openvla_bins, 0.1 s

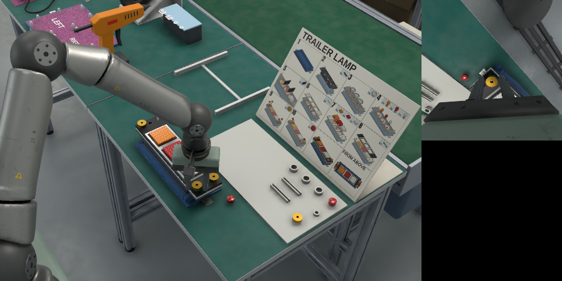R -35 112 1324, 0 71 70, -100 -5 5, 33. Base. Camera 1089, 1 -71 -70

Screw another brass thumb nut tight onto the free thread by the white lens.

128 128 128 128 99 99 76 128 128 128
